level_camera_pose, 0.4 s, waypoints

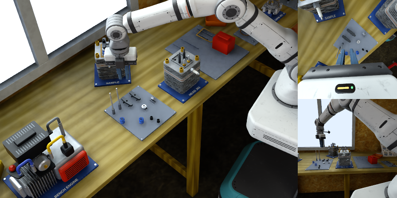R -158 1081 1104, 0 100 0, 100 0 -5, 15. Base. Camera 1247, -4 74 67, 100 6 0
R460770526500600500600500495015 B500500500

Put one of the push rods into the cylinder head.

R453776521500600500600500503015
